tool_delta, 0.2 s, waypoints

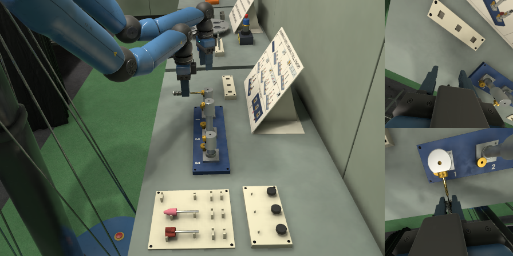R -56 582 1080, 0 100 0, -2 0 -100, 17. L 30 565 1288, 0 100 0, 37 0 -93, 52. Base. Camera 707, -3 57 82, 100 5 0

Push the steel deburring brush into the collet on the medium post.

R507501500500500500483 L500500500 B500500500
